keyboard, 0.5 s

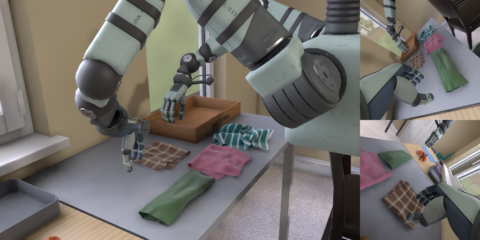R -29 367 1077, -7 100 -7, -56 -9 -82, 38, tips 12 14 104, 18 65 105, 3 64 105, -10 65 102. L -115 321 667, 2 100 5, -23 5 -97, 40, tips 13 -13 105, 18 -66 106, 3 -66 105, -10 -66 102. Base. Camera 1223, -1 33 94, 100 4 0

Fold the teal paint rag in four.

R> d58 r7 w29 i1 q1 l1 L> d50 f2 w62 q1
